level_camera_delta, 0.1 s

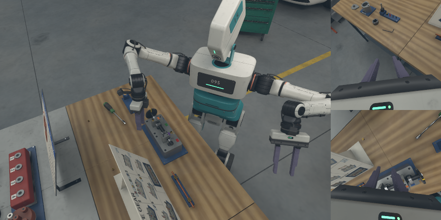R -169 861 697, -6 98 -18, 19 19 96, 41. L 440 833 409, -6 82 -57, -96 10 25, 50. Base. Camera 1025, -4 73 68, 100 5 0

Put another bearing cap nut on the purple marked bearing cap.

R474516471490472510500 L500500500 B500500500
